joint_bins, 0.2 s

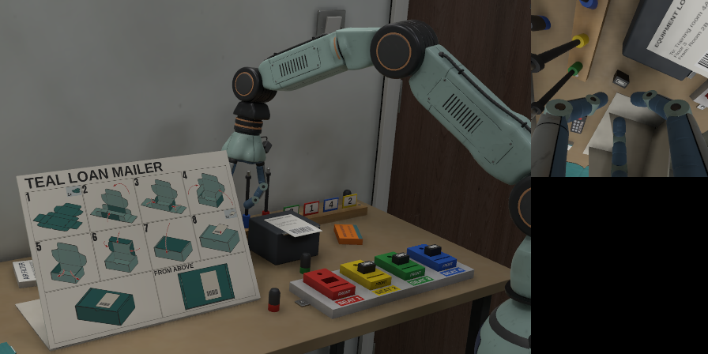R joints 3 37 69 12 63 -157, 599 13 130, 4 17 -98, -86 51 6, 35, tips 0 -26 146, 22 12 146, -22 12 146. Torso joints 205. Base. Camera -263 1409 702, 47 -83 -30, -86 -51 5

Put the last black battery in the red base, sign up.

127 140 118 129 135 129 63 128 128 128 128 128 128 128 128 128 128 128 128 128
